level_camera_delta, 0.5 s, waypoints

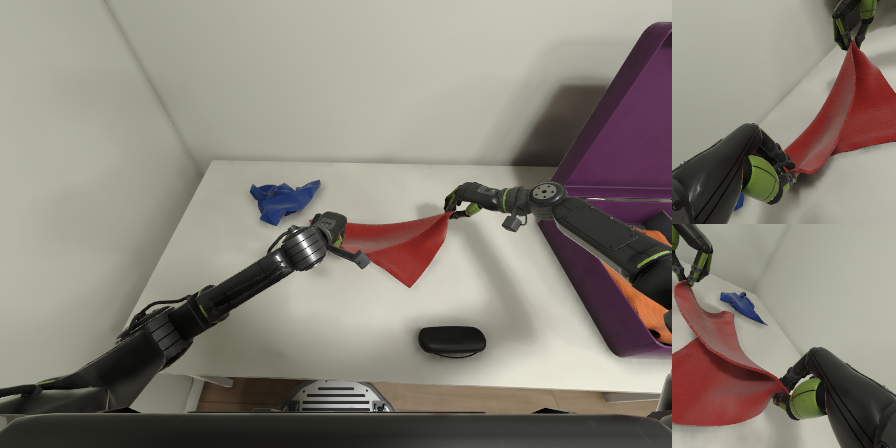R 320 546 463, -25 95 17, -64 -30 70, 0, tips 15 38 125, 21 50 126, 7 50 126, -13 47 122, -28 49 109. L 3 550 371, 7 98 19, -32 21 -93, 0, tips 16 -33 123, 21 -48 125, 4 -43 124, -12 -47 122, -28 -49 110. Base. Head 0 52. Camera 676, 0 79 61, 100 0 0

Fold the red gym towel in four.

R478440455507502500500t505540478i497477488m497487493l500501500 L453439495507516495500t505466483i497522488m501507496r500499500l500500500 B500500500 E499500
